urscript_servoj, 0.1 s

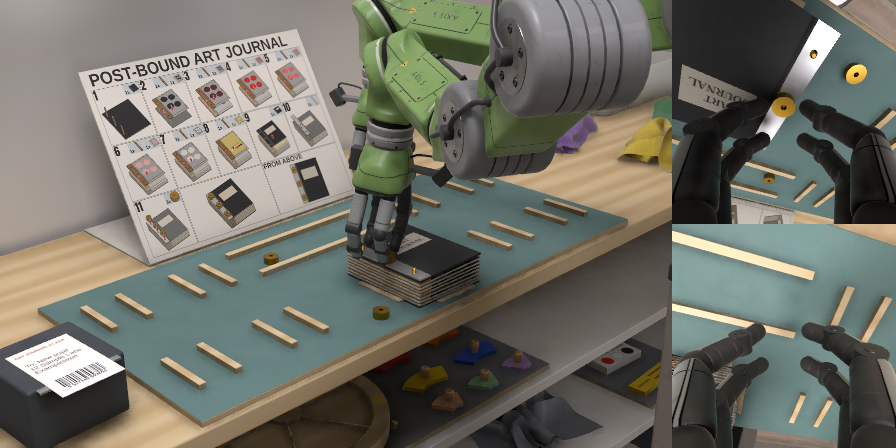R joints -11 4 59 30 142 114 -133, 560 -108 84, 0 0 -100, 27 -96 0, 32, tips 19 -24 147, 18 24 146, -18 24 146, -18 -24 147. L joints -28 -39 79 54 30 -110 -2, 411 53 69, 11 5 -99, -42 91 0, 27, tips 18 21 146, 18 -22 147, -18 -21 146, -18 21 147. Torso joints 759. Base. Camera -496 939 626, 69 -62 -38, -67 -74 -2
servoj([-0.1852, 0.0747, 1.0379, 0.5163, 2.4868, 1.9896, -2.3153]) # right
rq_move(191) # right
set_thumb([0.019, -0.024, 0.147]) # right
set_index([0.018, 0.024, 0.146]) # right
set_middle([-0.018, 0.024, 0.146]) # right
set_ring([-0.018, -0.024, 0.147]) # right
servoj([-0.4853, -0.6746, 1.3853, 0.9437, 0.5212, -1.9212, -0.0355]) # left
rq_move(201) # left
set_thumb([0.018, 0.021, 0.146]) # left
set_index([0.018, -0.022, 0.147]) # left
set_middle([-0.018, -0.021, 0.146]) # left
set_ring([-0.018, 0.021, 0.147]) # left
set_torso([0.759])
set_base([0.000, 0.000, 0.0000])

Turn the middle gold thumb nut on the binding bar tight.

servoj([-0.4861, -0.6746, 1.3810, 0.9442, 0.5185, -1.9155, -0.0386]) # left
rq_move(207) # left
set_thumb([0.018, 0.019, 0.146]) # left
set_index([0.018, -0.019, 0.147]) # left
set_middle([-0.018, -0.019, 0.146]) # left
set_ring([-0.018, 0.018, 0.147]) # left
set_base([0.000, 0.000, -0.0004])
